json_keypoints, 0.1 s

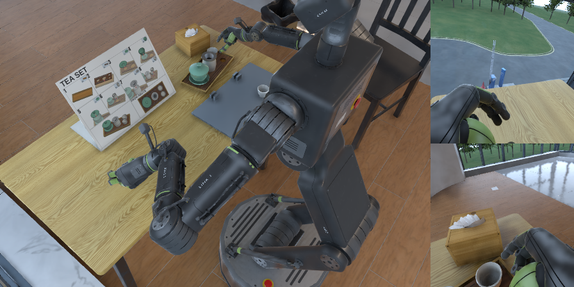R 645 -385 85, 47 49 -73, 74 -67 2, 38, tips 15 10 124, 15 83 125, 6 43 74, -10 40 66, -21 39 59. L 441 402 155, 71 -4 -70, -6 -100 0, 31, tips 15 -24 124, 24 -70 125, 6 -70 125, -10 -40 66, -21 -39 60. Base. Camera -215 751 1158, 38 -49 -78, -78 -62 1
{"right": {"points": [589.1, -444.8, 173.4, 623.7, -366.0, 84.9, 666.6, -404.8, 86.1], "thumb": [15.1, 10.3, 124.0], "index": [14.9, 83.3, 125.2], "middle": [6.0, 43.2, 74.4], "ring": [-9.9, 40.0, 66.1], "little": [-21.2, 39.0, 59.4]}, "left": {"points": [355.9, 406.8, 239.2, 439.6, 376.5, 154.9, 442.8, 427.1, 155.1], "thumb": [15.0, -24.0, 124.2], "index": [23.6, -69.6, 125.3], "middle": [6.1, -69.7, 125.0], "ring": [-9.8, -40.4, 65.8], "little": [-21.5, -39.4, 59.5]}, "base": [0.0, 0.0, 0.000]}

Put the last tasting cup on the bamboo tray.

{"right": {"points": [581.7, -443.3, 174.3, 614.7, -363.6, 86.0, 658.5, -402.0, 86.8], "thumb": [15.1, 9.4, 124.0], "index": [14.9, 83.7, 125.2], "middle": [6.1, 43.2, 73.7], "ring": [-10.0, 40.0, 65.9], "little": [-21.0, 39.0, 59.3]}, "left": {"points": [356.5, 407.1, 238.9, 440.3, 376.7, 154.6, 443.5, 427.4, 154.8], "thumb": [14.7, -23.6, 124.1], "index": [23.6, -69.5, 125.3], "middle": [6.6, -69.6, 125.0], "ring": [-9.9, -40.5, 65.4], "little": [-21.3, -39.5, 59.7]}}
